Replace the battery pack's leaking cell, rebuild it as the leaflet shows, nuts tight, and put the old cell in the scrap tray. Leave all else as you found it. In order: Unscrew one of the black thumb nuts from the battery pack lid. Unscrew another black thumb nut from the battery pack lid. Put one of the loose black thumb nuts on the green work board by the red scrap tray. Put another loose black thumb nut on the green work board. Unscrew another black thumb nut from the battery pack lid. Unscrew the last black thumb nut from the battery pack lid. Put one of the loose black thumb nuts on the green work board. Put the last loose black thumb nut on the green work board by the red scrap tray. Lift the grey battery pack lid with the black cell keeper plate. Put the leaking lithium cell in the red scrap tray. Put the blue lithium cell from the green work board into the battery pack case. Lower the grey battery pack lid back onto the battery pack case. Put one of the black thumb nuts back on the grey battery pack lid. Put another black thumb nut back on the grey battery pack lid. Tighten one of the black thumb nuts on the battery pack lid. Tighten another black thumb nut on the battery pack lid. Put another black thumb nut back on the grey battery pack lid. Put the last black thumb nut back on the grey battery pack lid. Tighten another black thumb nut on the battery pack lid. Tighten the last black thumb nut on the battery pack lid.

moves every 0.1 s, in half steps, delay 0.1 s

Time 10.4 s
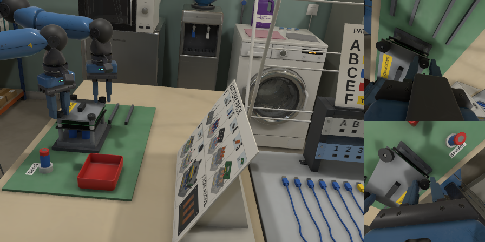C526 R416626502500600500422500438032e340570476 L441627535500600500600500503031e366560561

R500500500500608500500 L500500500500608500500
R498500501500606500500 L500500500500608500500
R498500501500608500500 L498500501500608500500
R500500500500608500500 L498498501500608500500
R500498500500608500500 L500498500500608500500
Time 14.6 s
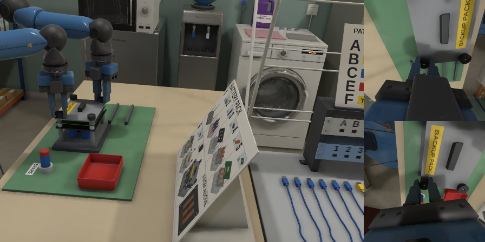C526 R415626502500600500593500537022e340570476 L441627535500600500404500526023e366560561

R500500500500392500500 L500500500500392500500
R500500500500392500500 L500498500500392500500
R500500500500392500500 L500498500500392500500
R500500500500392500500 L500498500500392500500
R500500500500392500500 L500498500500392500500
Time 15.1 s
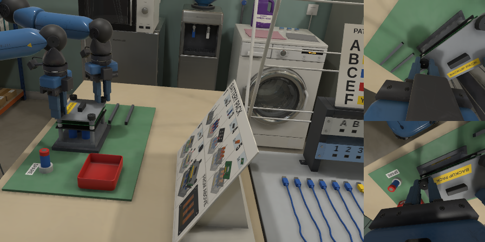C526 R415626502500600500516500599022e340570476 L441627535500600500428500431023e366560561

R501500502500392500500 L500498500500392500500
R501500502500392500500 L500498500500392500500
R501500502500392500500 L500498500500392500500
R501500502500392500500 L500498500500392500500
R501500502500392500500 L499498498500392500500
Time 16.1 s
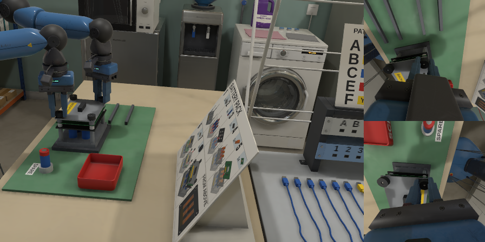C526 R416626502500600500405500468022e340570476 L441626535500600500595500468023e366560561

R499500503500392500500 L499498498500392500500
R499500503500392500500 L499498498500392500500
R499500503502392499500 L500498500499392498500
R499500503502398499510 L500498500499398498510
R498500501500438500509 L500500500500436500508
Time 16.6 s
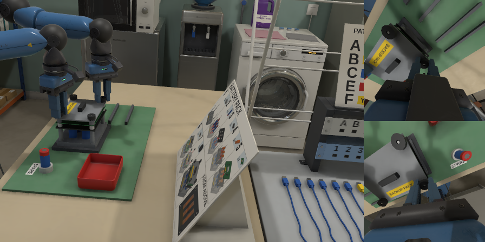C526 R416626502500600500488500401022e340570476 L441626535500600500570500572023e366560561

R498500501500478500500
hold
hold
hold
R500498500502508499500 L500498500500508500500
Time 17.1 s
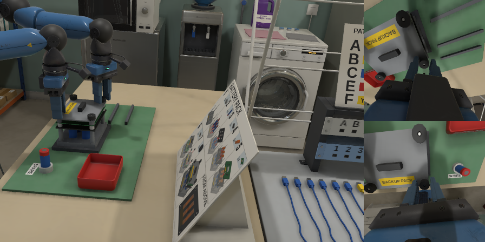C526 R415626502500600499506499400031e340570476 L441627535500600500555500583031e366560561

R500498500502546499500 L499498498500546500500
R500500500500588500500 L499500498500586500500
R500500500500606500500 L500500500500604500500
R500498500500608500500 L499500503500608500500
R500498500500608500500 L498498501500608500500
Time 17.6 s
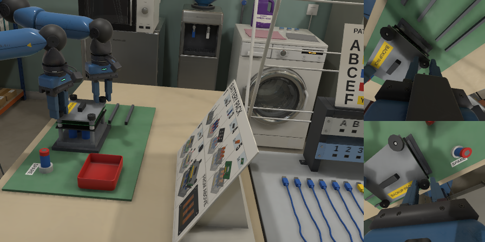C526 R415626502500600500453500412031e339570476 L441626535500600500590500543031e366560560

R500500500500608500500 L500500500500608500500
R500500500500606500500 L500500500500608500500
R500500500500608500500 L500500500500608500500
R500500500500608500500 L500498500500608500500
R500500500500608500500 L500498500500608500500
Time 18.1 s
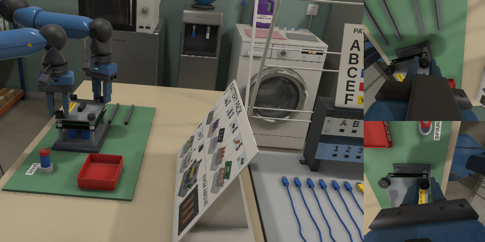C526 R416626502500600500400500494031e340570476 L441626535500600500583500444031e366560561

R498498501500608500500 L498500501500608500500
R498498501501608502500 L498500501501608502500
R500500500500608500500 L500500500501608502500
R500500500500608500500 L500500500500608500500
R498500501500608500500 L500500500500608500500
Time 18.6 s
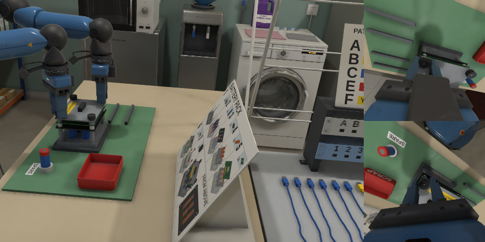C526 R416626502500600500444500583031e340570477 L441626535500600500495500400031e366560561

R500500500500608500500 L500498500500608500500
R500500500500608500500 L500498500500608500500
R500498500502608499500 L500500500500608500500
R500498500502608499500 L500500500500608500500
R499500498500608500500 L500498500500608500500
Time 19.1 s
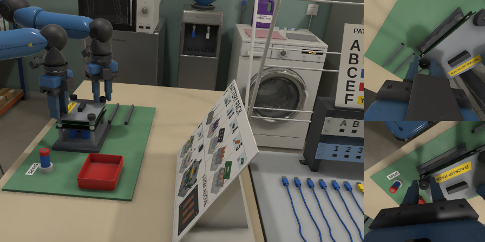C526 R416626502500600500542500591031e340570476 L441627535500600500412500453031e366560561

R500500500500608500500 L500498500500608500500
R498500501500608500500 L500500500500606500500
R498500501500608500500 L498500501500608500500
R500500500500608500500 L498500501500608500500
R500498500500608500500 L499500498500608500500
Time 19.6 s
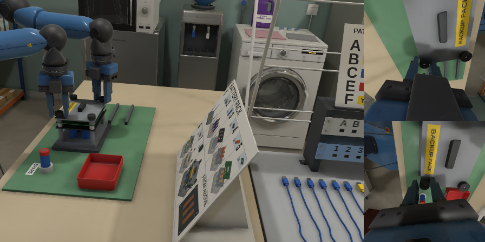C526 R415626502500600500600500501031e340570476 L441626535500600500419500559031e366560561

R500498500500608500500 L499498498500608500500
R500500500500606500500 L500498500500608500500
R500500500500600500500 L500500500500600500500
R500498500500564500500 L500500500500562500500
L500500500500522500500
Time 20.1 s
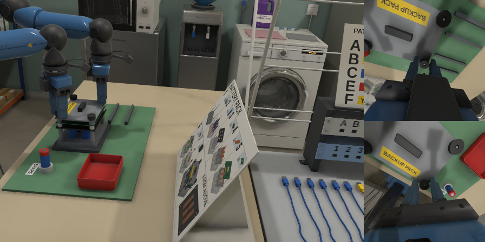C526 R416626502500600500563500422031e340570476 L441626535500600500497500600031e366560560

hold
R498500501500500500469 L500498500500500500469
hold
hold
hold
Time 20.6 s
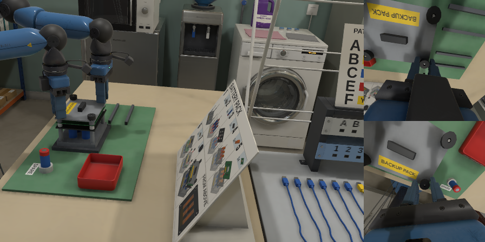C526 R415626502500600500555500416031e340570476 L441626535500600501507499600023e366560560

hold
hold
hold
hold
R500500500500454500500 L500500500497454499500
R500500500500408500500 L500500500497408499500
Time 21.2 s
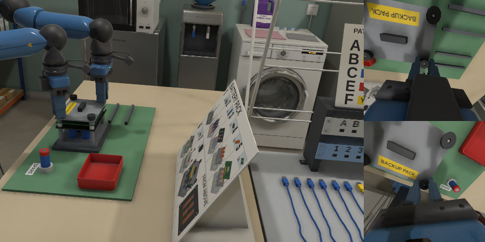C526 R415626502500600500559500419024e340570476 L441626535500600501502499600023e366560560

R500500500500394500500 L500500500500392500500
R500500500500392500500 L499500498500392500500
R500500500500392500500 L499500498500392500500
R500500500500392500500 L499500498500392500500
R500500500500392500500 L499500498500392500500
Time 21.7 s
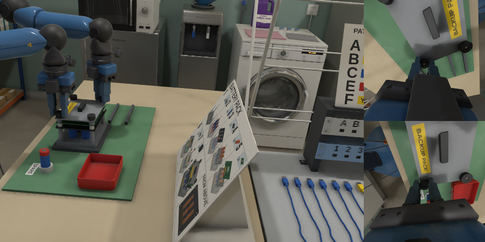C526 R415626502500600500600500507024e340570476 L441626535500600500416500554023e366560561

R500500500500392500500 L499500498500392500500
R500500500500392500500 L499500498500392500500
R500500500500392500500 L499500498500392500500
R500500500500392500500 L499500498500392500500
R500500500500392500500 L499500498500392500500
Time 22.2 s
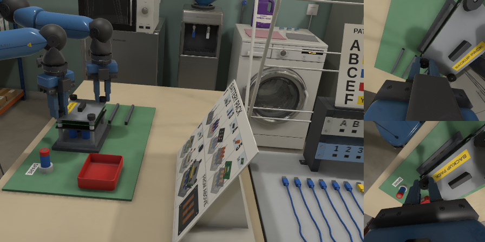C526 R415626502500600500546500589024e340570476 L441626535500600500410500456023e366560561

R500500500500392500500 L500500500500392500500
R500500500500392500500 L500500500499392498500
R500500500500392500500 L500500500499392498500
R500500500500392500500 L500500500500392500500
R500500500500392500500 L500500500500392500500
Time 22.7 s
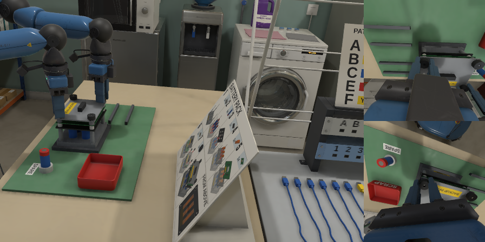C526 R415626502500600500447500585024e340570476 L441626535500600500491500400023e366560561

R500500500500392500500 L500500500500392500500
R501500502500392500500 L500500500500392500500
R501500502500392500500 L500500500500392500500
R501500502500392500500 L500500500500392500500
R501500502500392500500 L500500500500392500500
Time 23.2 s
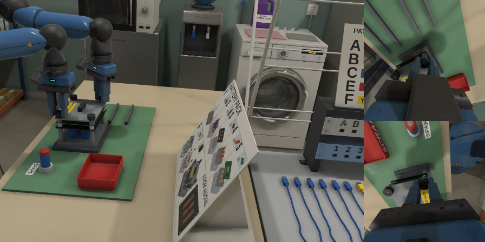C526 R415626502500600500400500499024e340570476 L441626535500600500581500441023e366560561

R500500500500392500500 L500500500500392500500
R500500500500390500500 L500500500500392500500
R500500500500392500500 L500500500500392500500
R500500500500392500500 L500500500500392500500
R500500500500392500500 L500500500500392500500
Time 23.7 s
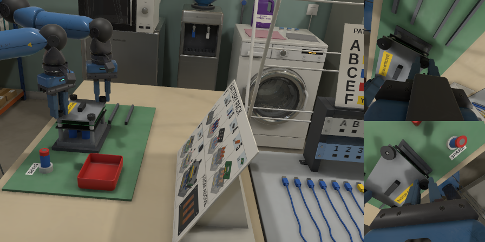C526 R415626502500600500459500409024e340570476 L441626535500600500588500548023e366560561

R500500500500400500510 L500500500500400500510
R500500500500438500507 L500500500500438500508
R500500500500478500500 L500500500500478500500
hold
hold
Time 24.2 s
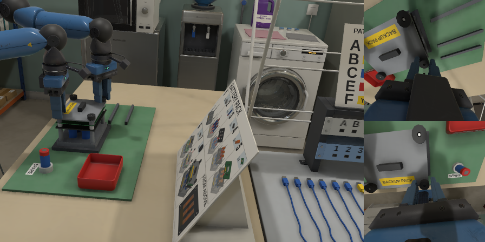C526 R416626502500600500506500400032e340570476 L441626535500600500555500583031e366560561

hold
R498498501500508500500 L498498501500508500500
R498498501500546500500 L498498501500546500500
R500500500500586500500 L500500500500586500500
R500500500500604500500 L500500500500604500500
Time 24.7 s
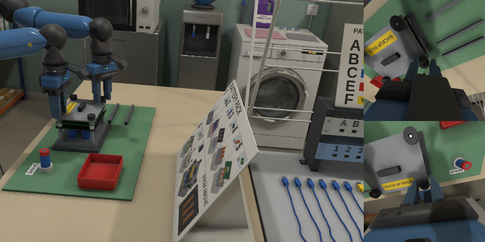C526 R415626502500600500472500404031e340570476 L441626535500600500580500560031e366560561

R500500500500608500500 L500500500500608500500
R500500500500608500500 L500500500500608500500
R500500500500608500500 L500500500500608500500
R500498500500608500500 L500498500500608500500
R498498501500608500500 L500498500500608500500
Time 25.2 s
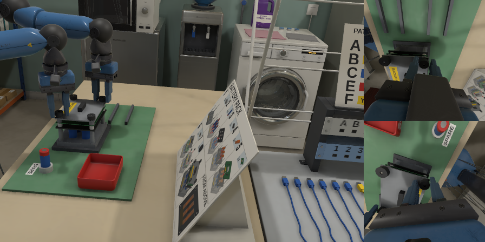C526 R416626502500600500403500474031e340570476 L441626535500600500593500463031e366560561

R498500501500608500500 L500498500500608500500
R500500500500608500500 L498500501500608500500
R500500500500608500500 L498500501500608500500
R500500500500608500500 L500500500500608500500
R500500500500608500500 L500500500500608500500
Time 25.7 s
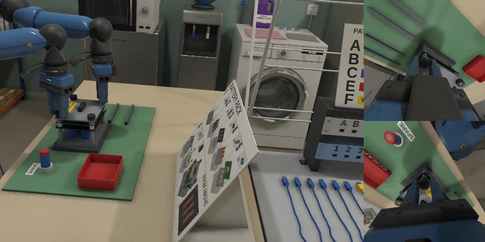C526 R415626502500600500421500562031e340570476 L441626535500600500526500403031e366560561

R500498500500608500500 L500500500500608500500
R500498500500608500500 L500500500500608500500
R500500500500606500500 L500498500500606500500
R498500501500606500500 L500498500500606500500
R498500501500608500500 L500500500500608500500
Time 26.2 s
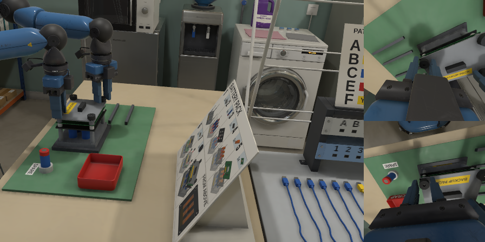C526 R416626502500600500522500598031e340570476 L441626535500600500424500435031e366560561

R500500500502608499500 L497500499500608500500
R500498500502608499500 L497498499500608500500
R500498500500608500500 L500498500502608499500
R500500500500608500500 L500500500500608500500
R500500500500608500500 L500500500500608500500
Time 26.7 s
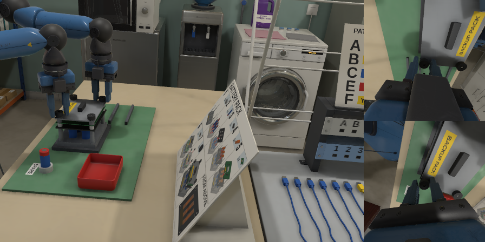C526 R416626502500600500595500531031e340570476 L441626535500600500405500532031e366560561

R498500501500608500500 L500500500499608498500
R500500500500608500500 L500500500500608500500
R500500500500608500500 L500500500500608500500
R500498500500608500500 L500498500500608500500
R498498501500600500500 L498498501500600500500
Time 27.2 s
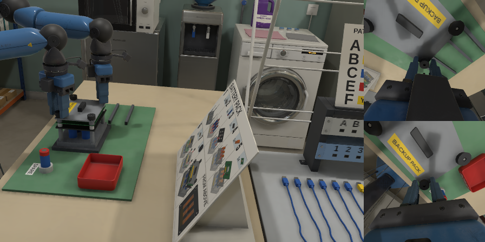C526 R416626502500600500576500435031e340570476 L441626535500600500479500598031e366560561

R500500500500562500500 L500498500500562500500
L500500500
hold
R498498501500500500469 L500500500500500500469
hold
hold
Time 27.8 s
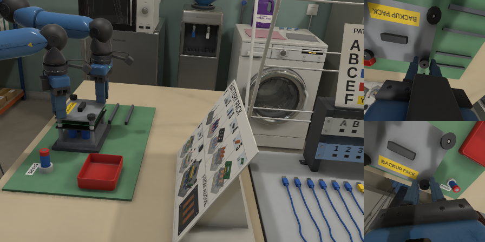C526 R415626502500600500555500416031e340570476 L441626535500600500506500600031e366560561

R500500500
hold
hold
hold
hold
R500500500500454500500 L500498500500454500500
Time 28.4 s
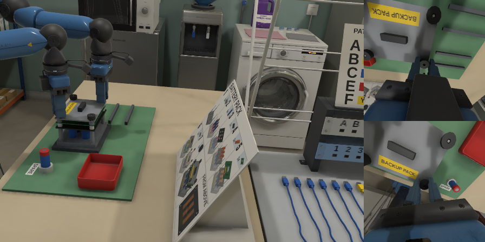C526 R415626502500600500555500417024e340570476 L441626535500600500506500600024e366560561

R500500500500408500500 L500498500500408500500
R500500500500394500500 L500498500500394500500
R500500500500392500500 L500498500500392500500
R500500500500392500500 L499498498500392500500
R500500500500392500500 L499498498500392500500
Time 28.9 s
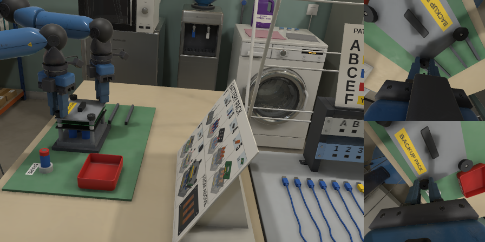C526 R415626502500600500597500476024e340570476 L441626535500600500437500577024e366560561

R500500500500392500500 L499498498500392500500
R500500500500392500500 L500498500500392500500
R500500500500390500500 L500498500500392500500
R500500500500392500500 L499498498500392500500
R500500500500392500500 L499498498500392500500
